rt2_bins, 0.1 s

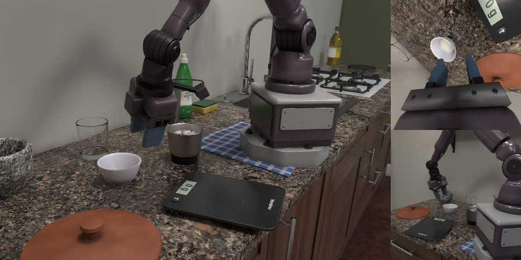R 382 207 137, 16 -30 -94, -43 83 -34, 40. Camera 393 879 372, -15 -93 -32, -99 15 2

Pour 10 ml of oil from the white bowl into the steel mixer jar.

0 133 124 117 127 128 129 145
